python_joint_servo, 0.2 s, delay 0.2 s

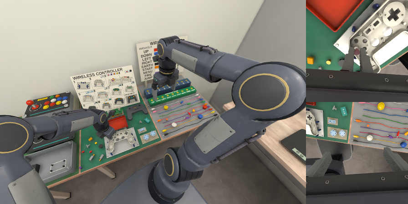R joints 25 -6 15 100 -18 83 -8, 338 -346 1124, 0 0 -100, 0 -100 0, 110. L joints -28 53 2 96 -28 45 -13, 438 -18 859, 0 0 -100, -90 -43 0, 11. Torso joints 516. Base. Camera 35 -48 1528, 53 -40 -75, -60 -80 0
right.servo_j([0.433, -0.098, 0.268, 1.741, -0.321, 1.442, -0.132])
right.gripper.move(0.110)
left.servo_j([-0.483, 0.918, 0.039, 1.674, -0.485, 0.786, -0.235])
left.gripper.move(0.011)
torso.move(0.516)
base.move(0.000, 0.000, 0.000)

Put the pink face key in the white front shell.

left.servo_j([-0.477, 0.925, 0.037, 1.672, -0.487, 0.779, -0.239])
left.gripper.move(0.009)
